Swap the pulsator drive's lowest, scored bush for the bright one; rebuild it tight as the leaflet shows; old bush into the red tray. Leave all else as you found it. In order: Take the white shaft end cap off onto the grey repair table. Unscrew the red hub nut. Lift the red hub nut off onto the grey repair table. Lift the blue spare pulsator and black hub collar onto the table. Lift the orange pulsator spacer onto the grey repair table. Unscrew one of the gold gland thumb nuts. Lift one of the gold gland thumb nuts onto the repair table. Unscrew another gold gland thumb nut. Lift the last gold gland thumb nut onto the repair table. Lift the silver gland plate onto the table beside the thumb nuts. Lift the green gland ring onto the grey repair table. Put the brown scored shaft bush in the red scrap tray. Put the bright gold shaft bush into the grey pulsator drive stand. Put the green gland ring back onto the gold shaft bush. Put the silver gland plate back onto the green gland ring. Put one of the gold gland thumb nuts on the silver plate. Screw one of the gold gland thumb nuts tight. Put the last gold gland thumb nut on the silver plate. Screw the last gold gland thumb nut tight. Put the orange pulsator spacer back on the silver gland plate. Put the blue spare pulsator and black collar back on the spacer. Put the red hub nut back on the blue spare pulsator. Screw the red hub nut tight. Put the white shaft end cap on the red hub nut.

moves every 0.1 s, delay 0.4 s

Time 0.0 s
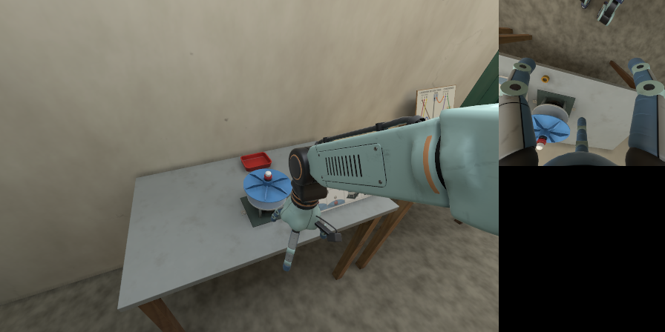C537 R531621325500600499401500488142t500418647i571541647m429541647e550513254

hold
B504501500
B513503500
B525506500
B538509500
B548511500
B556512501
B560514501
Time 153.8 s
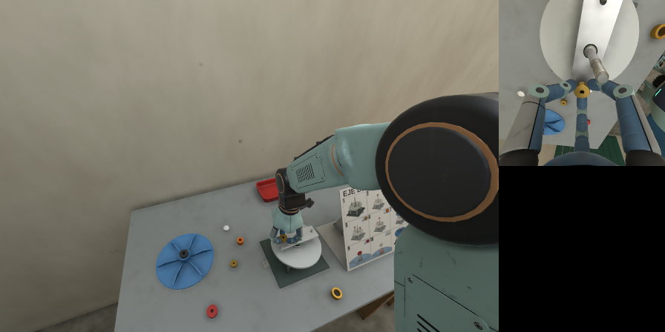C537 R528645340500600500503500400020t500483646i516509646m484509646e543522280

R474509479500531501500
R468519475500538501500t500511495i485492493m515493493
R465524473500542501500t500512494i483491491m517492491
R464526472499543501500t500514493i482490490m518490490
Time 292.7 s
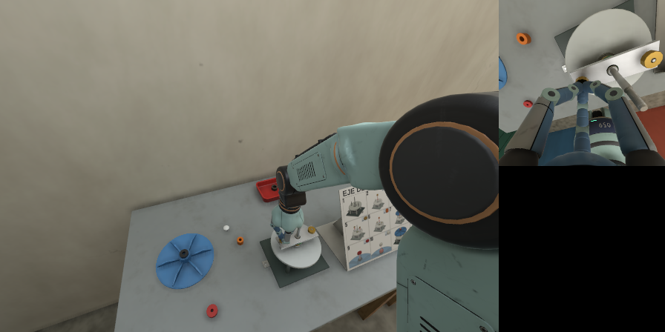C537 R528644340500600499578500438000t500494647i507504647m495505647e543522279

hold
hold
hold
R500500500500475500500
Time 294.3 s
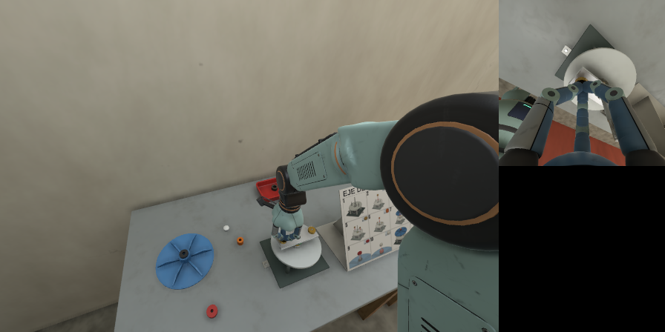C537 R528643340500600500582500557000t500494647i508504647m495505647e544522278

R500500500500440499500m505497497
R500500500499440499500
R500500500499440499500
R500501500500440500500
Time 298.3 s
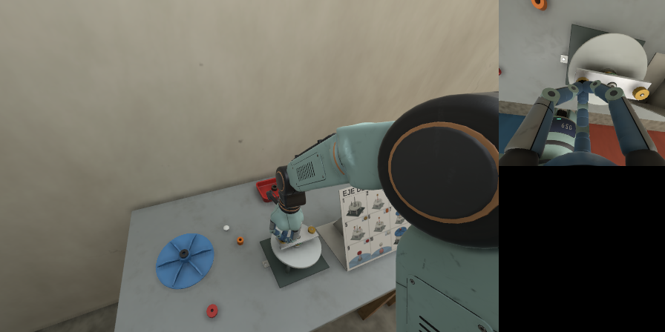C537 R528644341499600500600500490000t500494647i507504647m495505647e544522279

R501499500
R501498500m509493495
R500499500500501500500
hold
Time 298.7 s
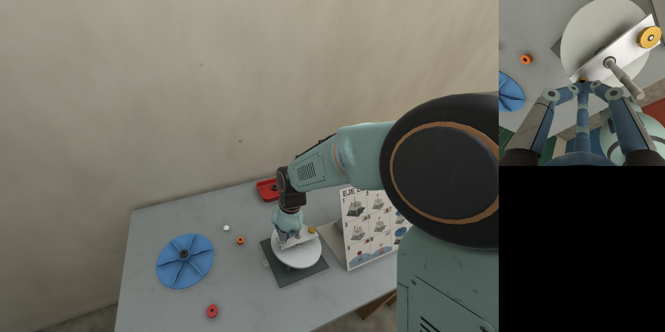C537 R528644341499600500556501417000t500494647i508504647m495505647e544522279

hold
R500500500500475499500
R500500500500450499500
R500500500500442499500
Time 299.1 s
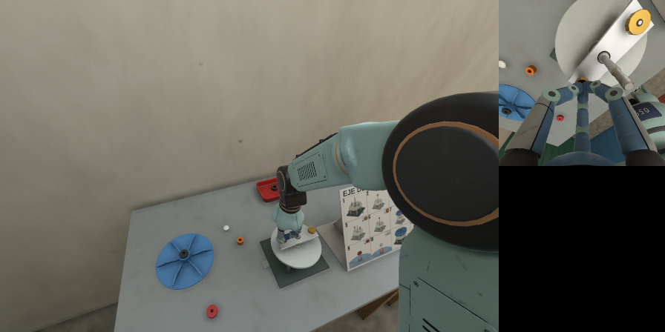C537 R528643340499600500546500411000t500494647i508504647m495505647e544522278

R500500500500441500500t500505498i495497498m506495497
R500500500499439500500
R500500500500439499500i495497497
R500501500500440499500t500505497m506495496
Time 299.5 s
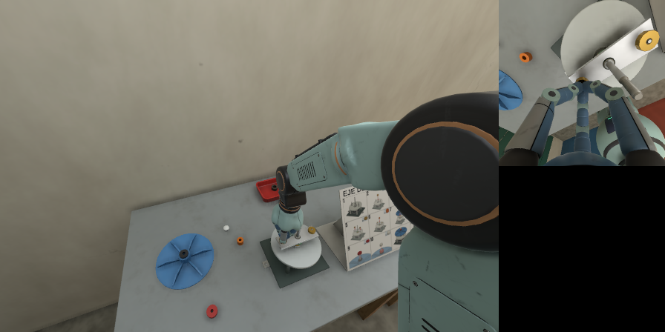C537 R528643340500600500575500433000t500494647i508504647m495505647e544522278

R500500500500441500500i495498497m505496496
R500500500500440500500m506496496
R500500500500440499500i495497497
R500501500500440499500i495497497
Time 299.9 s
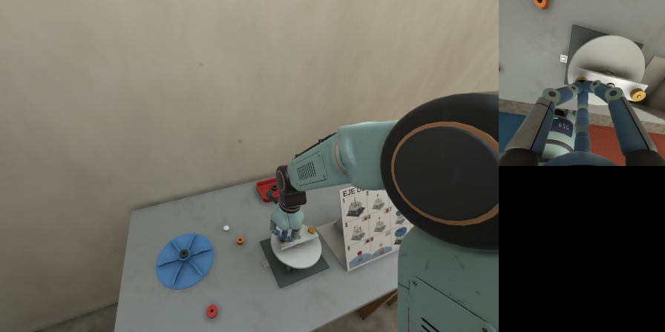C537 R528643340500600500599500517000t500494648i508504647m495505648e544522278

R500501500499439499500
R500500500499441499500t500504498m505496497
R500500500500440500500
R500500500500440500500
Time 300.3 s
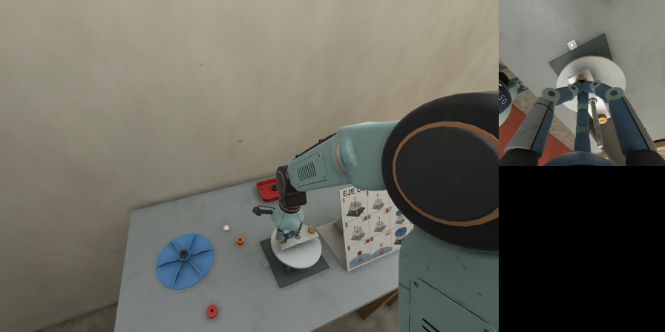C537 R528643340500600500549500587000t500494647i508504647m495505647e544522278

R500500500500440499500
R500500500500440499500
R500500500500440499500
R500500500500441499500
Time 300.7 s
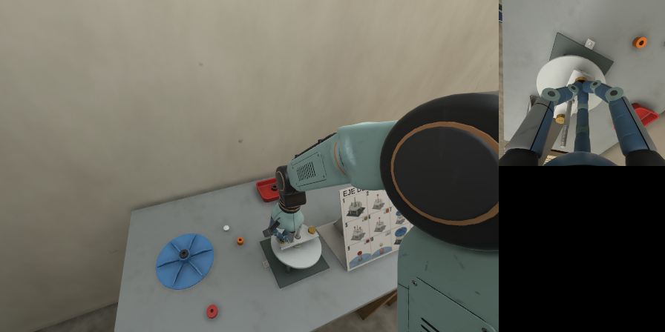C537 R528644340500600500462500593000t500494647i508504647m495505647e544522278

R500500500499440499500
R500500500499440500500
R500500500500440500500t500503498m505497497
R500500500500440500500
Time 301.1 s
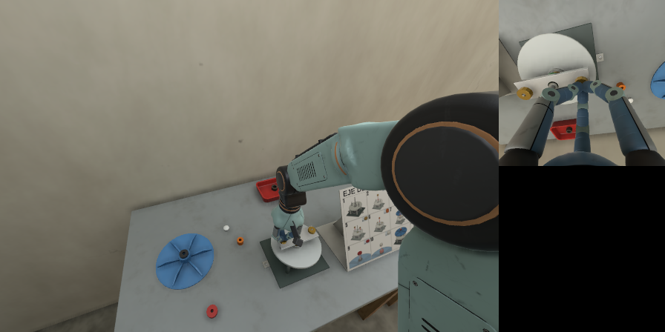C537 R528643340500600500404500528000t500494647i508504647m495505647e544522278

R500500500500440499500
R500500500500440499500t500504498
R500501500500448500500
R500505500500490500500
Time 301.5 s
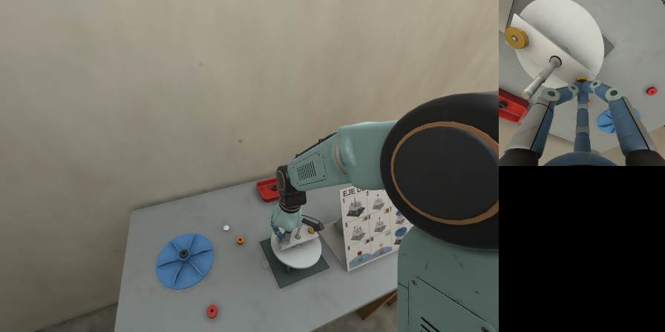C537 R528643340500600500418500442000t500494647i508504647m495505647e544522278

R500509500501535500500
R500508500500557500500
R500508500500560501500t500506497i492496496m507495496
R500508500500561501500m507494496
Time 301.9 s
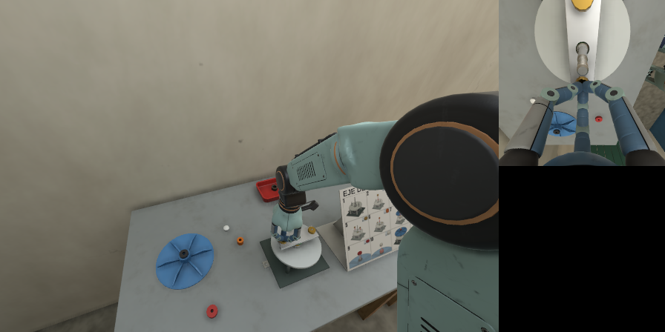C537 R528644340500600500490500400000t500493647i508504647m495505647e544522279

R500508499499562501500t500507497
R500508500499562501500m508494496
R499508500499561500500
R499508499500561500500t500507497m508493496
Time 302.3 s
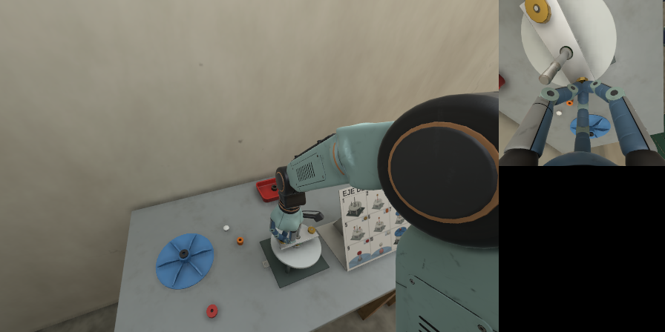C537 R528644341500600501431500427000t500494647i508504646m496505647e543522279

R499508499500561501500
R499508500500562501500t500508497
R499508500499561501500
R499508500500560501500m508493495
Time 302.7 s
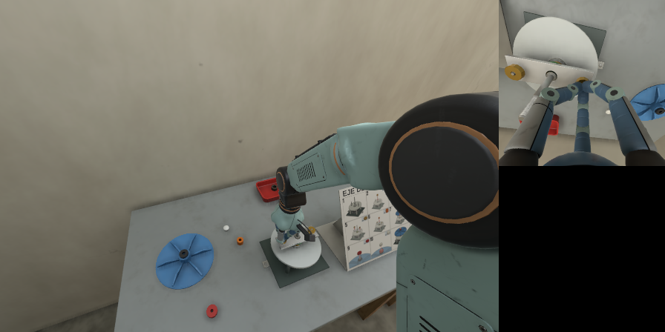C537 R528644341500600500400500510000t500494647i508504646m496505647e543522279

R498508500500561501500
R498508501500561501500
R498508501500562501500
R499508501501562501500
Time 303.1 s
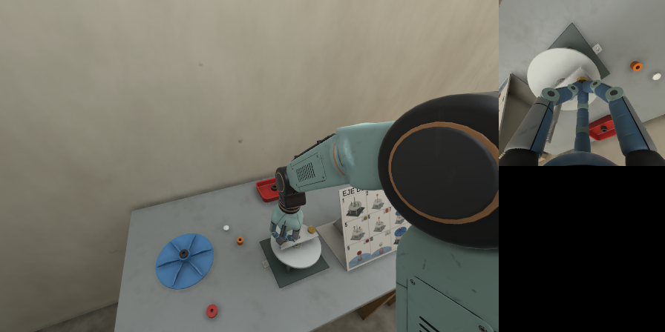C537 R528644341501600500446500584000t500494647i508504647m496505647e543522279

R499508501501562501500
R499508502500561501500
R499508502500561501500
R499508502501561501500
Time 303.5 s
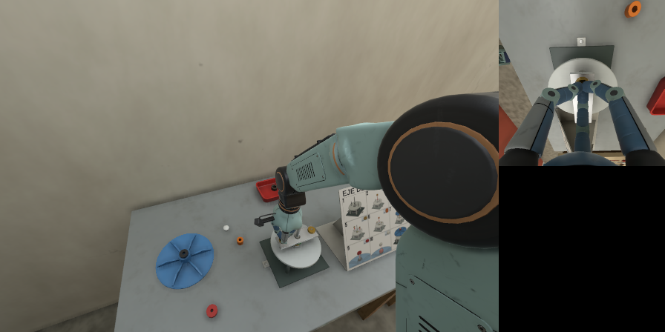C537 R528644341500600500531500595000t500494647i508504647m496505647e543522279

R500508502501561500500
R500508502500562500500
R500508502500561500500
R500508502500562500500
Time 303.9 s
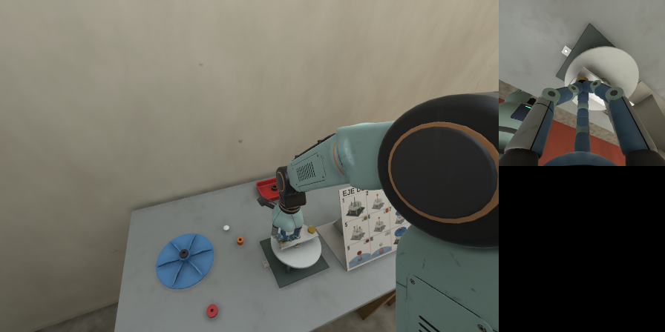C537 R528644340500600500594500534000t500494647i508504647m496505647e543522279

R501507501500557500500
R501503501500536500500
R501499501
hold
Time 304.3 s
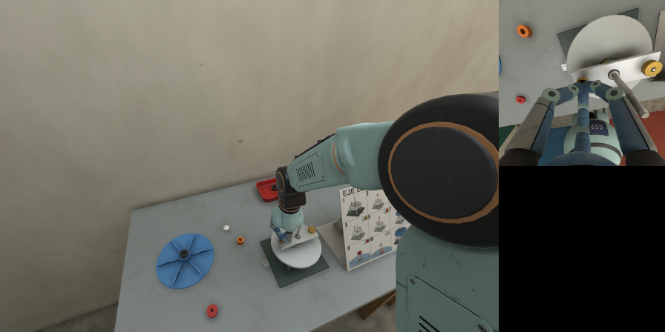C537 R528644341500600500585500447000t500494647i508504647m496505647e543522279

R500499500
R500499499500501500500
hold
R500500500500496500500
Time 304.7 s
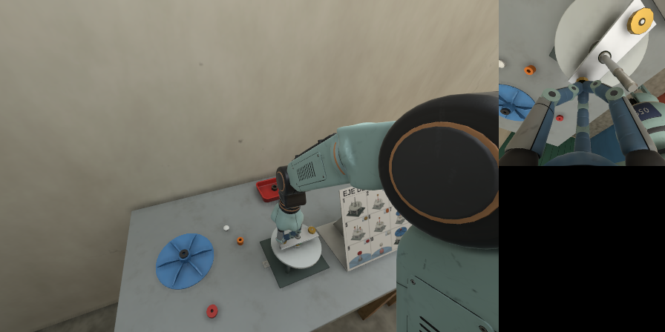C537 R528644340500600500546500411000t500494647i508504647m495505647e544522279

R500501500500475500500
R500501500500453500500
R500500500500443499500t500505498i495497498m506494497
R500500500500440499500
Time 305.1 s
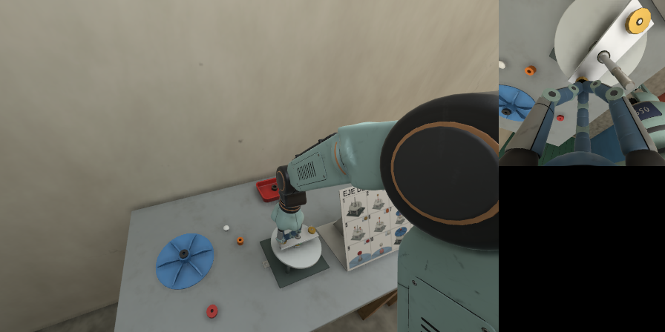C537 R528644340500600500545500411000t500494647i508504647m495505647e544522278

R500500500500441500500m505495496
R500500500500440500500t500505497i495498497m505495496
R500500500500440500500t500504497
R500500500500440500500i494497497
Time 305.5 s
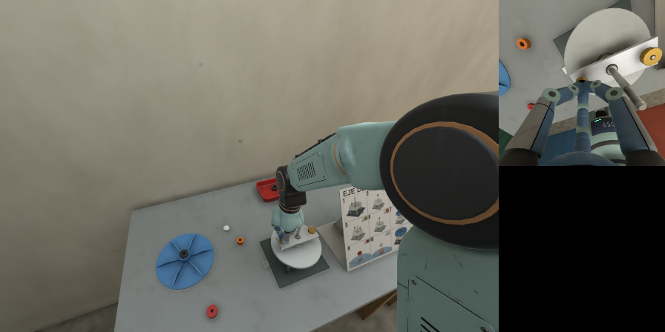C537 R528644340500600500587500451000t500494647i508504647m495505648e543522278

R500500500500441499500
R500501500500440499500m505496497
R500501500500439499500
R500500500499439500500i495498497
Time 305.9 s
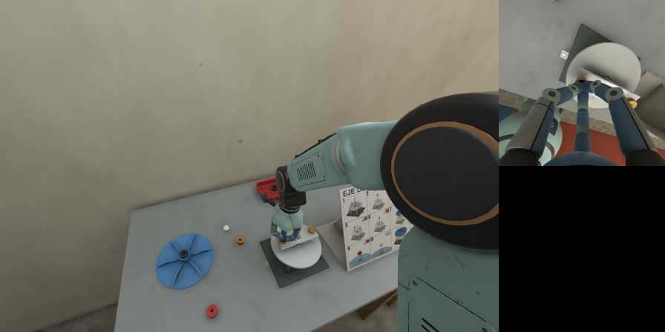C537 R528644340500600500592500538000t500494647i508504647m495505647e544522278

R500500500499440500500
R500500500500440499500
R500500500500440499500
R500500500500440499500
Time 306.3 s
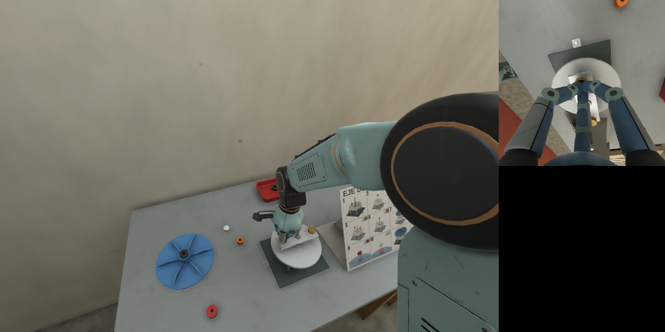C537 R528644340500600500528499596000t500493647i508504647m495505647e544522278

R500500500500441500500
R500500500500440500500
R500500500500440499500
R500500500500440499500m505497497
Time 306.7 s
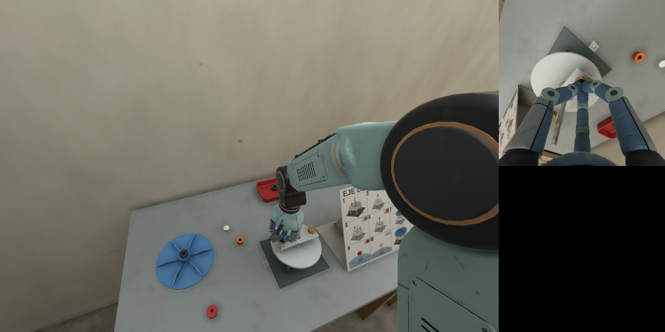C537 R528644340500600500442500581000t500493647i508504647m495505647e544522278

R500500500500439499500
R500500500500440499500t500504498
R500500500500441499500
R500500500500440500500
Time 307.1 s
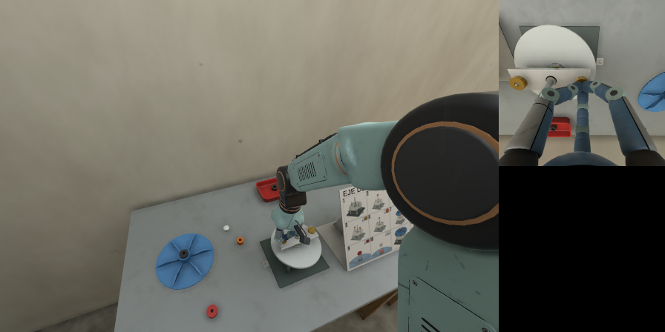C537 R528644340500600500400500506000t500493647i508504647m495505647e544522278

R500500500500440500500
R500501500500448499500
R500505500500491499500
R500509500500535500500
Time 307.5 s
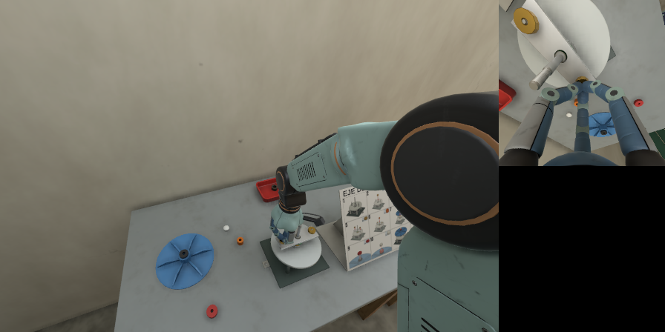C537 R528644340500600500434500425000t500493647i508504647m495505647e544522278

R500508500500556501500t500503498
R500508500500561501500t500506497i492496496m507495496
R500508500500561501500m507494496
R500508500499560501500t500507497
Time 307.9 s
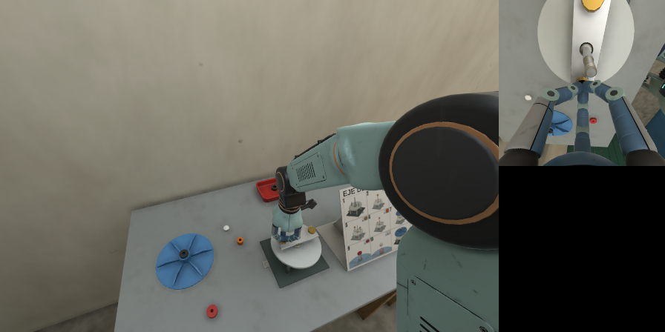C537 R528644341500600500486500401000t500494647i508504647m495505647e543522279

R500508500499562501500
R499508500499562500500
R499508499500561500500t500508497m508493496
R499508500500561501500
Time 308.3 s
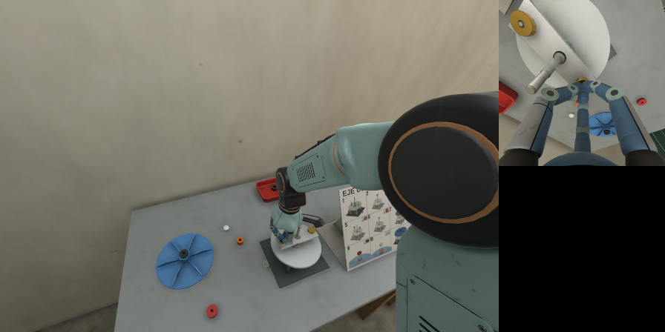C537 R528644341500600501417500445000t500494647i508504646m496505646e543522279

R499508500500561501500
R499508500500561501500
R498508500500561501500i491496496
R498508501500562502500
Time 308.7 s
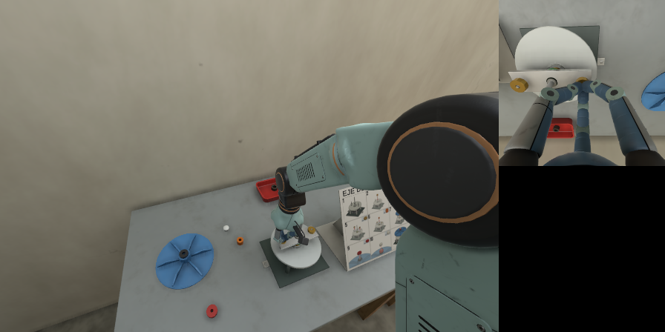C537 R528644341501600501405500532000t500494647i508504646m496505647e543522279

R498508501500561502500m508493495
R499508501500561501500
R499508501500561501500
R499508501500561501500
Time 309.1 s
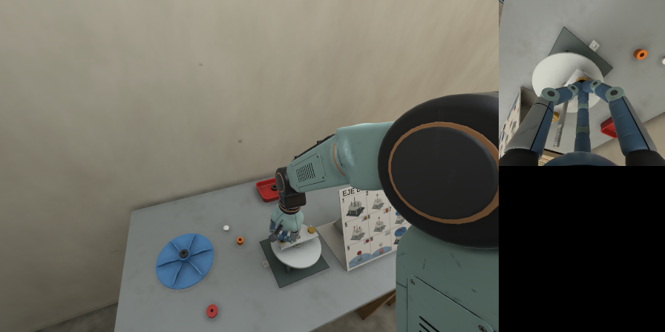C537 R528644341501600500466500594000t500494647i508504647m496505647e543522279

R499508502500561501500
R499508502500562500500
R499508502500561500500
R499508502501561500500
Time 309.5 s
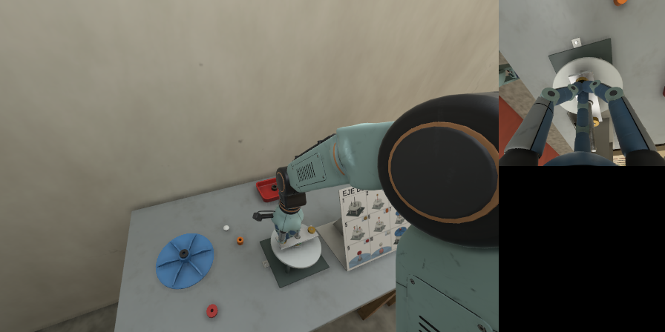C537 R528644341500600500552500586000t500494647i508504647m496505647e543522279

R500508502501561500500
R500508501500562501500
R500508501500561501500
R500507501500557500500
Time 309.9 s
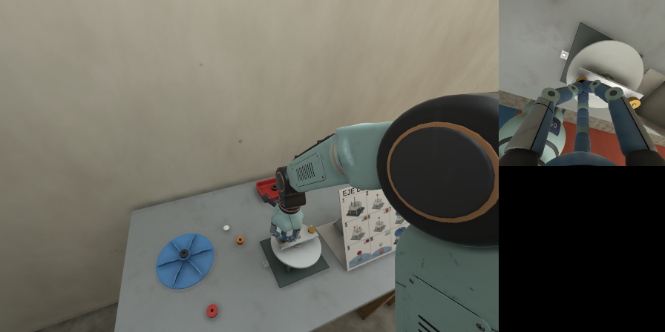C537 R528644341500600499599500512000t500494647i508504647m496505647e543522280

R500503501500536500500
R501499501500514500500
hold
R500499500
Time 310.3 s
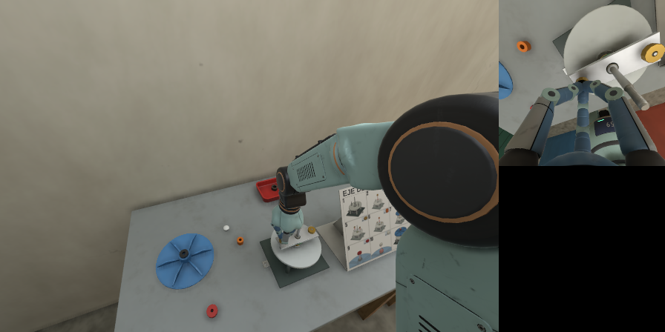C537 R527644341499600500571500430000t500494647i508504647m496505647e543522279

hold
hold
R500500500500475499500
R500500500500450499500
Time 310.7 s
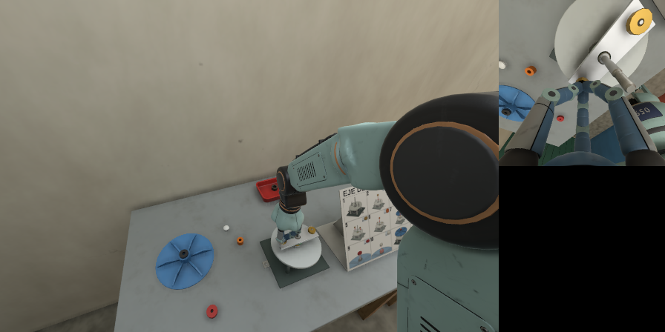C537 R528644340500600500546500411000t500494647i508504647m495505647e544522279

R500500500500441500500
R500500500500441500500t500505498i495498497m506494497
R500501500500441499500
R500501500500440499500m505495496
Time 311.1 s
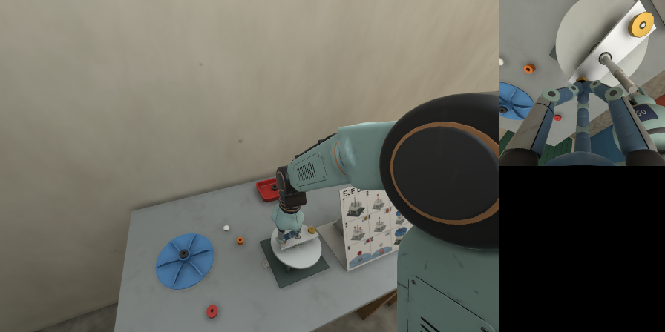C537 R528644340500600500558500419000t500494647i508504647m495505647e544522279

R500500500500440500500t500505497
R500500500499440500500m505495496
R500500500500440499500
R500500500500439499500
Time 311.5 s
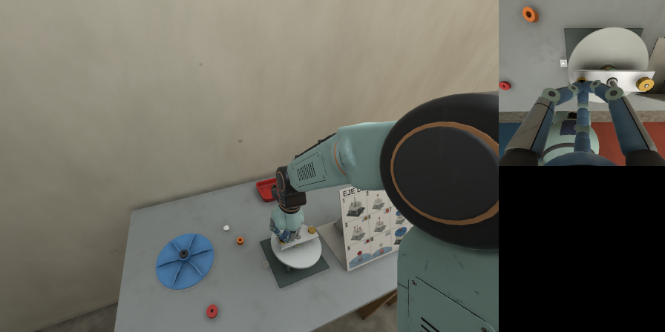C537 R528644340500600500600500493000t500494648i508504647m495505648e543522279

R500500500500440500500m505496497
R500500500499440500500
R500500500500441499500t500504498
R500500500500439499500
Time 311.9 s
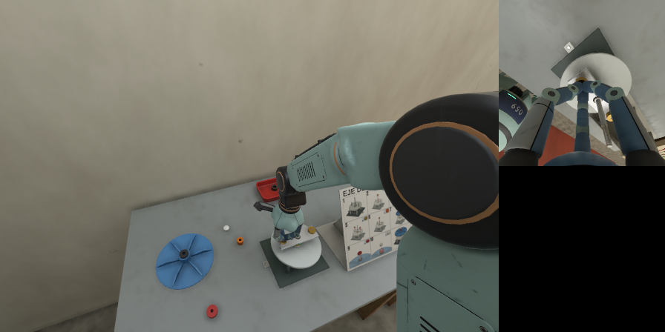C537 R528644340500600500567500574000t500494647i508504647m495505647e543522278

R500500500500440499500
R500501500500440499500
R500501500500440499500
R500500500499440499500
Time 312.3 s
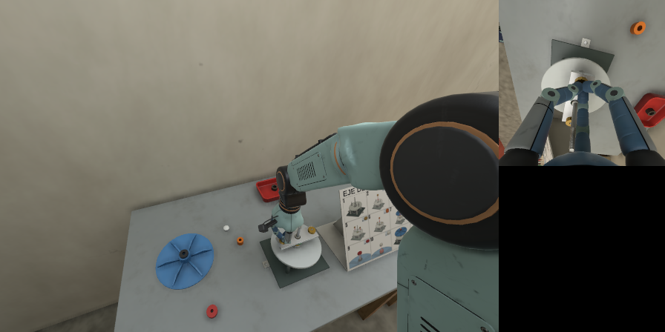C537 R528644340500600500484500599000t500494647i508504647m495505647e544522278

R500500500499440500500
R500500500500440500500
R500500500500440499500
R500500500500440499500
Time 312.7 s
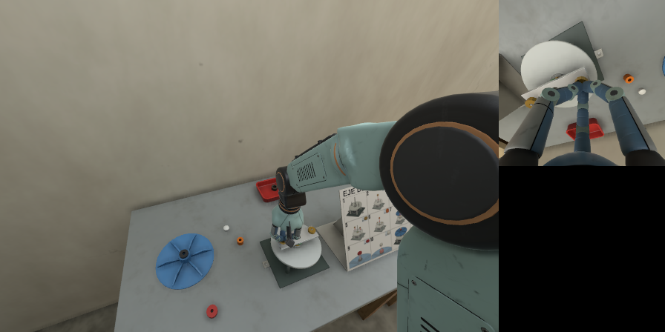C537 R528644340500600500412500548000t500494647i508504647m495505647e544522278

R500500500500440500500m505497497
R500500500500441500500t500503497
R500500500500440499500
R500501500500448499500
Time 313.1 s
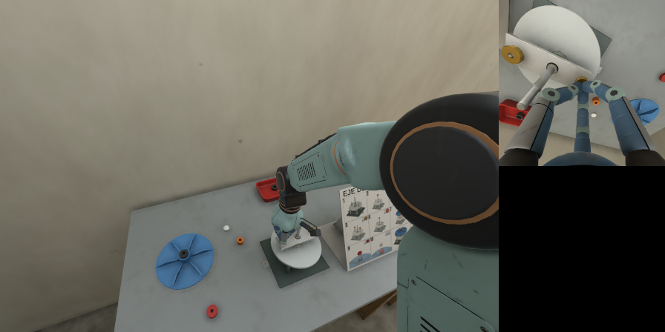C537 R528644340500600500408500462000t500494647i508504647m495505647e543522279

R500505500500490500500t500504498m504497497
R500508500500534501500
R500508500500556501500i495498498
R500507500500560500500t500506498i493497497m506496497
